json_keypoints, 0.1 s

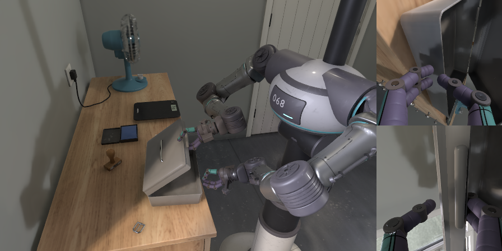R 340 -156 173, 86 -32 -41, -38 14 -91, 16, tips 0 -9 93, 8 18 96, -8 18 96. L 291 -88 53, 65 -59 -48, 35 -32 88, 4, tips 0 4 92, 8 -11 97, -8 -11 97. Camera 586 413 642, -36 -75 -55, -90 43 0
{"right": {"points": [236.9, -118.1, 221.3, 346.5, -158.9, 189.1, 332.7, -153.9, 156.0], "thumb": [0.0, -9.2, 93.5], "index": [7.6, 18.3, 95.7], "middle": [-7.6, 18.3, 95.8]}, "left": {"points": [212.8, -16.5, 110.6, 294.8, -91.4, 63.6, 286.4, -83.8, 42.7], "thumb": [0.0, 3.7, 92.0], "index": [7.6, -11.3, 96.5], "middle": [-7.6, -11.3, 96.5]}}

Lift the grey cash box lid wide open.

{"right": {"points": [265.2, -129.5, 244.4, 373.7, -169.9, 210.3, 364.7, -166.6, 187.1], "thumb": [0.0, -3.4, 90.7], "index": [7.6, 11.8, 94.1], "middle": [-7.6, 11.9, 94.2]}, "left": {"points": [222.2, -17.5, 106.6, 304.4, -92.7, 59.1, 292.2, -81.7, 31.5], "thumb": [0.0, 12.2, 95.6], "index": [7.6, -11.6, 96.6], "middle": [-7.6, -11.6, 96.6]}}
